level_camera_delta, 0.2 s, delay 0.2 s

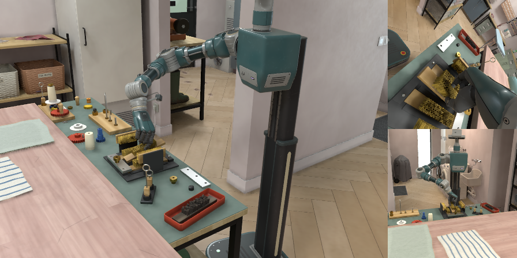R -188 650 1338, -22 98 1, 59 14 -80, 14, tips 15 27 124, 15 66 125, 7 45 63, -10 43 56, -22 41 51. Camera 728, 1 40 92, 100 -2 0

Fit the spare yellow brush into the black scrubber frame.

R499506498502499498487t502521494i503480493m500500500r500500500l501499501
